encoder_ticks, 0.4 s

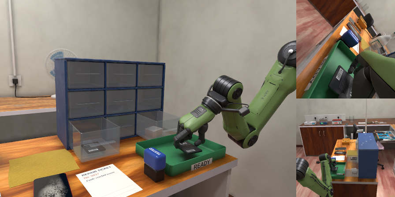R joints 15 18 126 -105 2, 485 -284 34, -2 -28 -96, 99 -11 1, 32, tips 16 14 109, 16 79 108, 6 44 66, -10 42 59. Torso joints 636. Camera 932 127 280, -57 -81 -16, -82 57 4
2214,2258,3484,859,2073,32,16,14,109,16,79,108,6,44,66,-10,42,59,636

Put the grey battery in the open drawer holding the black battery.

2215,2272,3483,909,2022,17,17,31,105,18,63,103,6,45,64,-10,43,57,637
